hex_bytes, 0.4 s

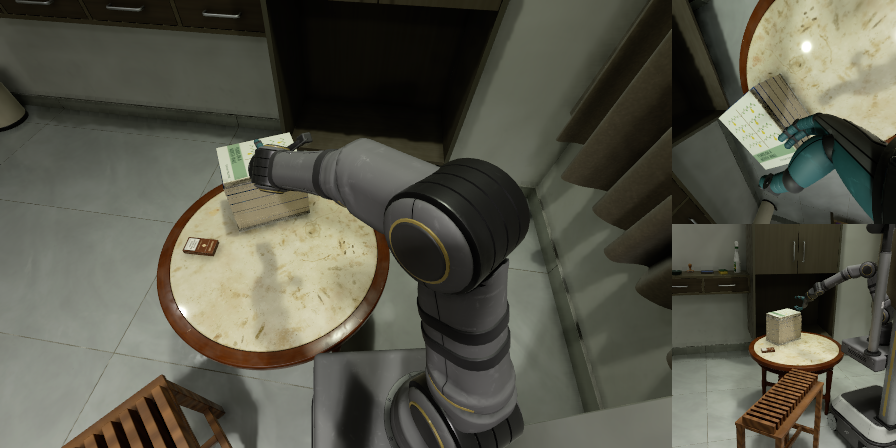R -162 462 529, -44 7 90, 3 100 -6, 50, tips 13 8 105, 20 71 105, 5 70 105. Base. Camera 1230, 0 80 60, 100 0 0

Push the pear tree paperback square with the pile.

80366E69F800800800625800800800800800800800800800800800800
